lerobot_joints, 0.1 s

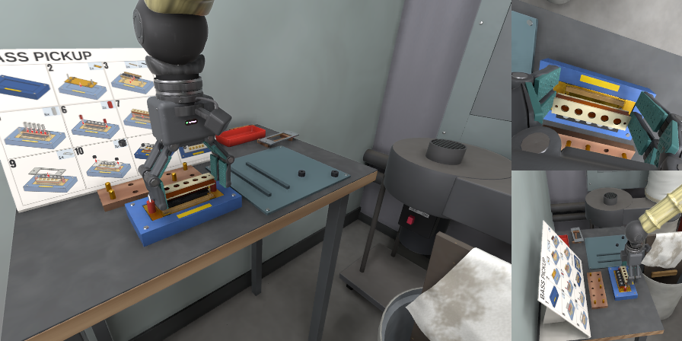R joints 144 -3 -11 99 12 -47 -1, 767 -298 58, 0 -1 -100, 25 97 0, 97. Torso joints 499. Camera 455 -71 274, 55 -71 -44, -79 -62 1
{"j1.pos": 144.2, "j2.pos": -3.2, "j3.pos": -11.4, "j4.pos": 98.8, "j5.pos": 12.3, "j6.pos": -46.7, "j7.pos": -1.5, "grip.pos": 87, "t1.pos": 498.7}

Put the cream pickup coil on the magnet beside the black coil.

{"j1.pos": 143.9, "j2.pos": -3.2, "j3.pos": -11.4, "j4.pos": 98.7, "j5.pos": 12.4, "j6.pos": -46.5, "j7.pos": -1.4, "grip.pos": 82, "t1.pos": 498.8}
